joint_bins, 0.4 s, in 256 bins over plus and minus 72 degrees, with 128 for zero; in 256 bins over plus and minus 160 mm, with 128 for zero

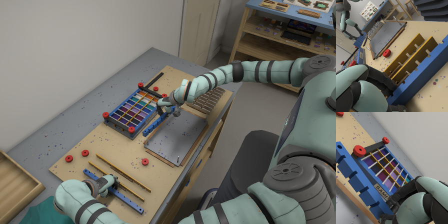R joints 65 22 -60 93 65 -110 108, 510 8 105, -4 -3 -100, 100 0 -4, 9, tips 13 29 104, 17 51 106, 3 51 105. L joints 48 59 -50 56 148 -91 -71, 498 365 32, 0 -8 -100, -1 100 -8, 19, tips 12 -24 105, 20 -55 105, 5 -55 105. Torso joints 297. Base. Camera 195 530 784, 34 -59 -73, -84 -54 5

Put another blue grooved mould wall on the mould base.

128 128 128 128 128 128 128 0 128 128 128 128 128 128 128 128 128 128 128 128 128 128 128 128 28 128 124 128 126 133 128 126 132 128 128 128 128 128
